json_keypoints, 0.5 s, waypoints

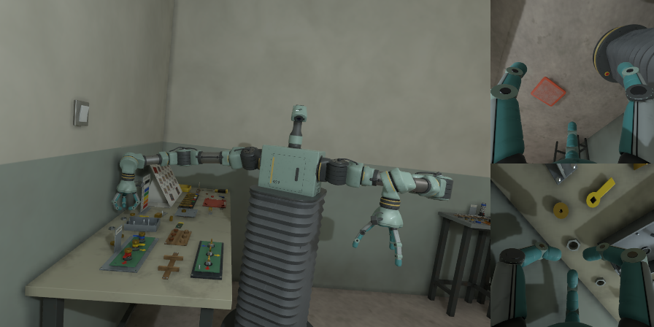R 378 -713 52, 2 -3 -100, 56 83 -2, 36, tips 0 -26 133, 23 13 132, -22 13 132. L 302 421 151, 0 0 -100, 7 -100 0, 142, tips 0 82 147, 71 -41 147, -71 -41 147. Base. Camera 1314 357 488, -90 -43 -11, -44 89 11
{"right": {"points": [375.1, -708.6, 172.2, 361.9, -736.2, 52.8, 393.4, -689.3, 51.8], "thumb": [0.0, -26.4, 132.6], "index": [22.6, 12.9, 132.5], "middle": [-22.5, 13.4, 132.5]}, "left": {"points": [301.4, 421.1, 270.9, 307.4, 340.0, 151.1, 295.7, 501.7, 150.8], "thumb": [0.0, 82.0, 146.6], "index": [71.1, -41.1, 146.5], "middle": [-71.1, -41.0, 146.5]}, "base": [0.0, 0.0, 0.000]}

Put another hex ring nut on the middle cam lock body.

{"right": {"points": [375.4, -707.8, 161.5, 362.3, -736.2, 42.2, 394.3, -689.4, 41.0], "index": [22.5, 12.9, 132.5], "middle": [-22.3, 13.3, 132.4]}, "left": {"points": [301.3, 421.4, 270.9, 307.3, 340.2, 151.2, 295.5, 501.8, 150.7]}, "base": [0.0, 0.1, 0.000]}
